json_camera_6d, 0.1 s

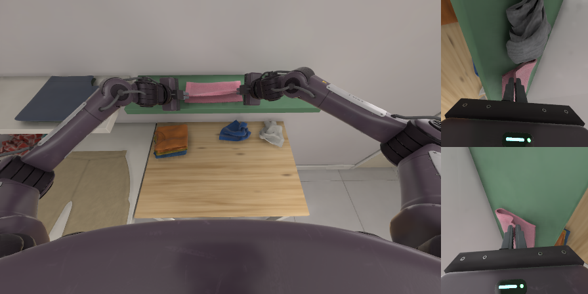R 81 -235 683, -38 -25 89, 0 96 27, 4. L -145 -212 668, 37 -26 89, 0 -96 -27, 3. Base. Head 0 58. Camera 838, 0 -53 -85
{"right": {"position": [0.081, -0.235, 0.683], "rotation": [0.924, -0.100, 0.368, -0.003, 0.963, 0.270], "gripper": 0.004}, "left": {"position": [-0.145, -0.212, 0.668], "rotation": [-0.927, -0.098, 0.361, -0.005, -0.962, -0.274], "gripper": 0.003}, "base": [0.000, 0.000, 0.000], "head": [-0.001, 1.013]}

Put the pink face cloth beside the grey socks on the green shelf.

{"right": {"position": [0.083, -0.242, 0.686], "rotation": [0.927, -0.108, 0.361, 0.004, 0.961, 0.277], "gripper": 0.002}, "left": {"position": [-0.146, -0.214, 0.669], "rotation": [-0.930, -0.105, 0.353, 0.002, -0.960, -0.281], "gripper": 0.000}, "base": [0.000, 0.000, 0.000], "head": [-0.002, 1.013]}
